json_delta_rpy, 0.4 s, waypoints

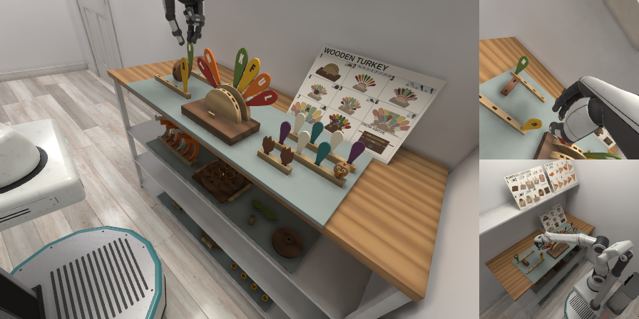R 633 226 1102, 7 -14 -99, 98 20 5, 24, tips 21 43 177, 34 89 178, 9 89 178, -14 57 94, -31 56 85. Base. Camera 219 -557 1297, 54 54 -65, 77 -62 12

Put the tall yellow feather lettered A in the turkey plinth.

{"arm": {"position": {"x": -7.6, "y": 14.1, "z": -29.9}, "rotation": {"roll": 8.7, "pitch": 1.0, "yaw": -0.2}, "thumb": {"thumb_x": -0.1, "thumb_y": 0.1, "thumb_z": 0.0}, "index": {"index_x": -0.5, "index_y": 0.1, "index_z": -0.1}, "middle": {"middle_x": 0.0, "middle_y": 0.1, "middle_z": 0.0}, "ring": {"ring_x": -0.1, "ring_y": 0.1, "ring_z": 0.2}, "little": {"little_x": 0.3, "little_y": 0.0, "little_z": 0.1}}}
